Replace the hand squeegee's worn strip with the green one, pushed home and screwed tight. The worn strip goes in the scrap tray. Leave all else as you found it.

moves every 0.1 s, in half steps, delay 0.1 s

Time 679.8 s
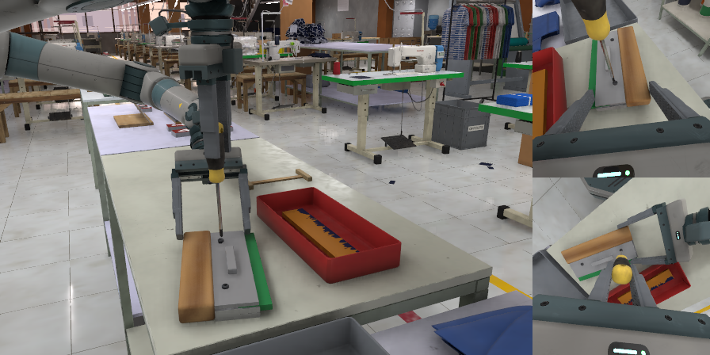C518 R481549439500600500526500596031e464480356 L476588444510564424401500486110e418532562

R494498506500352500500
R494496504500352500500e504512504
R494498504500350500500
R494496504500350500500
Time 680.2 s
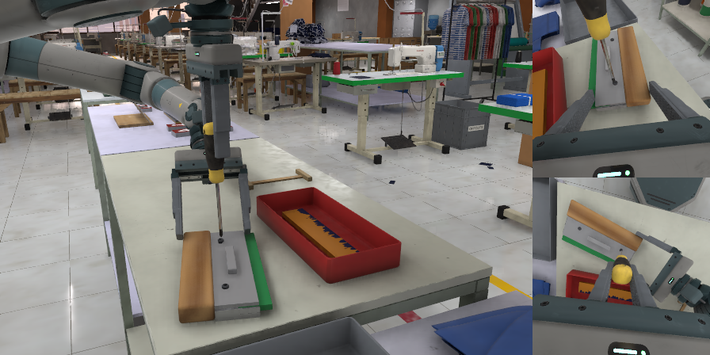C518 R481549440500600500446500584031e464483356 L476588444510564424401500486110e418532562

R492498502500350500500
R492498500500350500500e504514506
R492498500500350500500
R494496500500352500500
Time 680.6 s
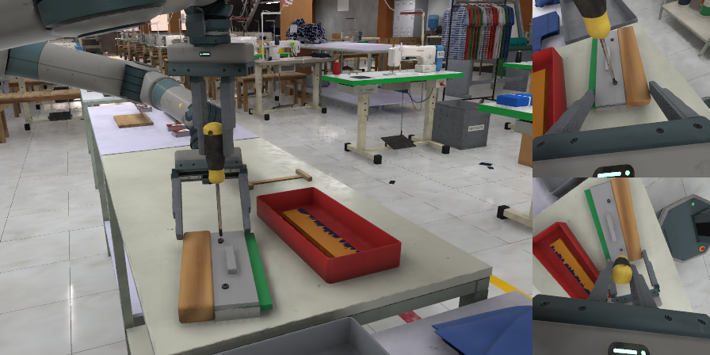C518 R480549440500600500401500516031e465486356 L476588444510564424401500486110e418532562

R494496498500352500500
R494498498500352498500e502514500
R494498496498350498500
R494498498498350498500
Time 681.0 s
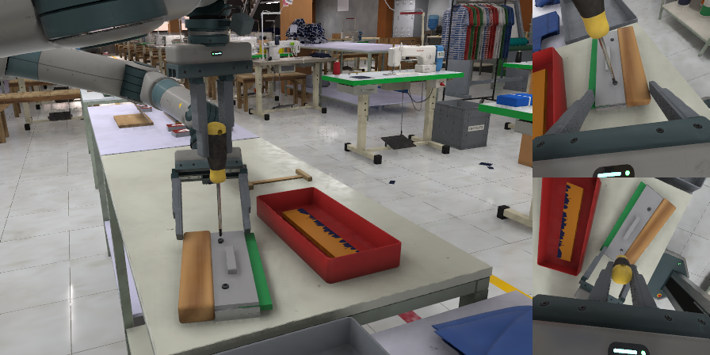C518 R480549439500600501422500437031e465488356 L476588444510564424401500486110e418532562

R496498498498350500500e502510500
R498498498498350500500
R498498496500350500500
R498498496500350500500
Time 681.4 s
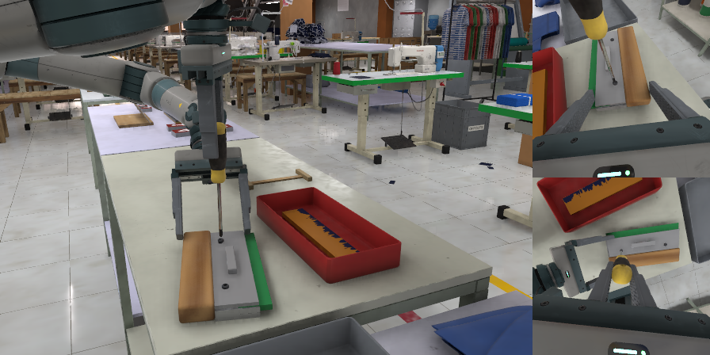C518 R479549439500600500495500400031e465489355 L476588444510564424401500486110e418532562

R500498496500356500500e502514502
R500506498498394500500
R498514500498444500500
R496514502500518498500
